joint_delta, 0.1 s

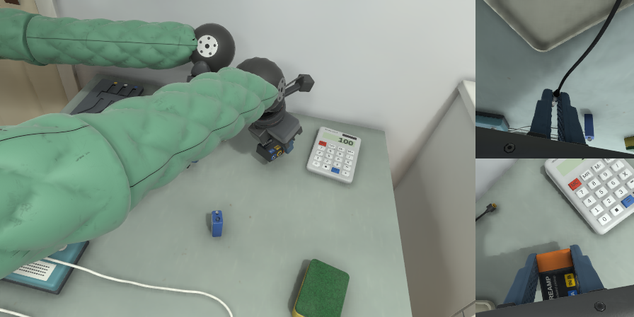R joints 72 21 -91 58 -112 46 -157, 1071 -103 50, 46 18 -87, 36 -93 0, 39. L joints 48 2 -38 57 61 -99 86, 881 -82 45, -33 -43 -84, 79 -62 1, 9. Torso joints 778. Camera 746 -542 533, 32 62 -72, 92 -38 9

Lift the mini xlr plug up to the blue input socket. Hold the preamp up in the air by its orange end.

R524514499530488563604490 L488531488596479525550491
